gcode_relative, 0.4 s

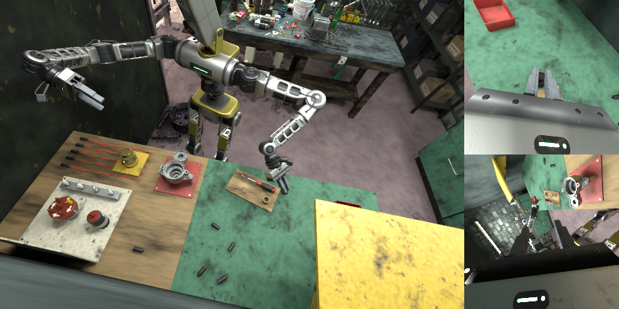R 537 -139 431, -15 87 -48, 1 -48 -88, 50. L 330 582 131, 29 73 -62, 93 -37 0, 13. Base. Camera 835 490 996, -52 -19 -83, -47 88 9

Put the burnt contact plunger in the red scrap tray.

T2 G91 G1 X-53.9 Y74.7 Z-0.6 A-0.2 B0.0 C1.2 S0.3
